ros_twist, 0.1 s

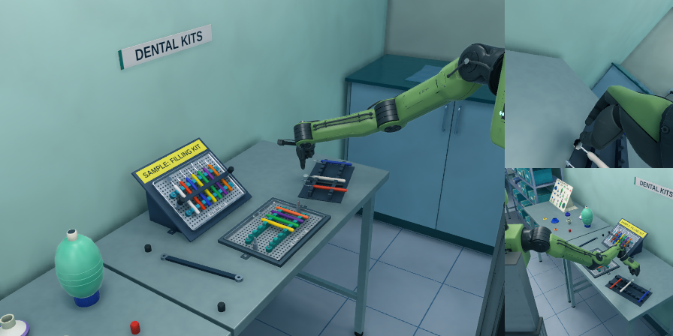R 326 -698 72, -10 -13 -99, -52 -84 16, 6, tips 16 32 124, 15 62 126, 7 43 74, -10 41 66. Base. Camera 1099 821 917, -31 -84 -45, -93 37 -4

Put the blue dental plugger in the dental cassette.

twist: {linear: {x: 0.000, y: 0.000, z: 0.000}, angular: {x: 0.00, y: 0.00, z: 0.00}}
gripper: {position: 0.006}
thumb: {thumb_x: 0.000, thumb_y: 0.000, thumb_z: 0.000}
index: {index_x: 0.000, index_y: 0.000, index_z: 0.000}
middle: {middle_x: 0.000, middle_y: 0.000, middle_z: 0.000}
ring: {ring_x: 0.000, ring_y: 0.000, ring_z: 0.000}
cmd_vel: {linear: {x: -0.103, y: 0.002}, angular: {z: -0.45}}
